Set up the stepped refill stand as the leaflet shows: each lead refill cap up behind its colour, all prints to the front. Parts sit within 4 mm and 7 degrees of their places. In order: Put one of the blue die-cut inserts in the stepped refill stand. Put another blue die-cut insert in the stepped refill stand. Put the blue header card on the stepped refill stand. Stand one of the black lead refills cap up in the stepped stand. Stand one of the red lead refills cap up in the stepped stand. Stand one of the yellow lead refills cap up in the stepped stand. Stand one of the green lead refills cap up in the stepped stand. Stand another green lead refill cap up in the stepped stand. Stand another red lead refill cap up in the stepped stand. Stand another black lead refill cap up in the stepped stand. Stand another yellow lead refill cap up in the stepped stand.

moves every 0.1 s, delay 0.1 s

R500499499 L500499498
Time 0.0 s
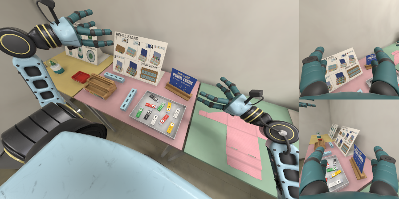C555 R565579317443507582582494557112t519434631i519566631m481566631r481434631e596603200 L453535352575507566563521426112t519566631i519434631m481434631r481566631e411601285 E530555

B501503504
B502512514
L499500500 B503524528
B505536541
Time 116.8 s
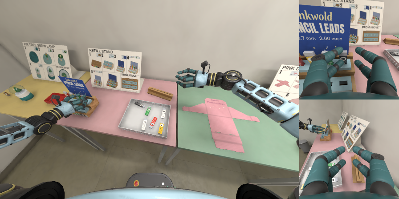C549 R539583358414526544544495590016t519484631i519516631m481516632r481484631e617567263 L398613346533529590594495468027t519522631i519478631m481478631r481522631e372551236 E501549

L554497483478509510500
L555503486479508511500
L555508491481507511500
L554513499483505509500
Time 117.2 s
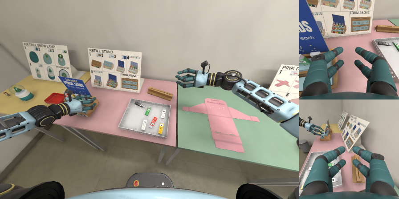C549 R539583358414526544544495590016t519484631i519516631m481516632r481484631e617567263 L414613342536553577592496460027t519522631i519478631m481478631r481522631e372547236 E501549

L552516507484502507500
L552518515485499505500e515575532
L555519519485498505500e527580542
L559518520484497506500
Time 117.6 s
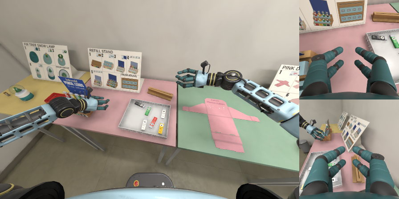C549 R539583358414526544544495590016t519484631i519516631m481516632r481484631e617567263 L431619344533568565591496458027t519522631i519478631m481478631r481522631e373562242 E501549

L564515519483496507500
L568511517481496510500
L571507514480496512500
L571504511480497514500
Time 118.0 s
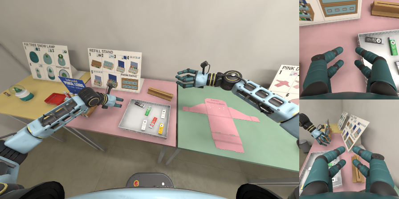C549 R539583357414526544544495590016t519484631i519516631m481516632r481484631e617567263 L451625350525582552593495463027t519522631i519478631m481478631r481522631e386585259 E501549

L571503508479497514500
L569504504478498513500e579496560
L569506500477499512500e581488552
L568507496477500510500
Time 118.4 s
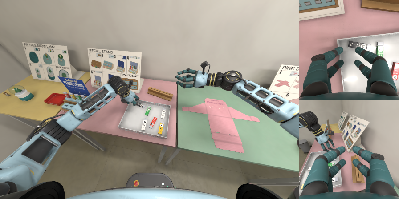C549 R539583357414526544544495590016t519484631i519516631m481516632r481484631e617567262 L473628353511595531594500466027t519522631i519478631m481478631r481522631e410590280 E501549

L566508492478500509500
L557508489481501506500
L544506488485501504500
L529504490490501502500
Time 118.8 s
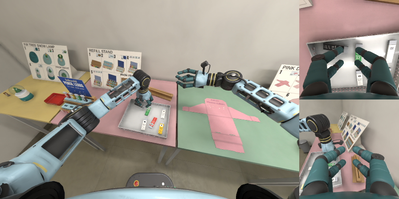C549 R539583357414526544544495590016t519484631i519516631m481516632r481484631e617567262 L492631350502600507594501466027t519522631i519478631m481478631r481522631e435585292 E501549

L515501494495500501500
hold
hold
L499500499500500500500
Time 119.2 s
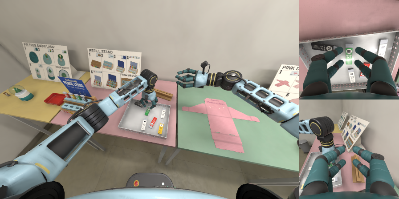C549 R539583357414526544544495590016t519484631i519516631m481516632r481484631e617567262 L498631348500600500594500466027t519522631i519478631m481478631r481522631e444582293 E501549

hold
hold
L499504498
L498509497
L498515497
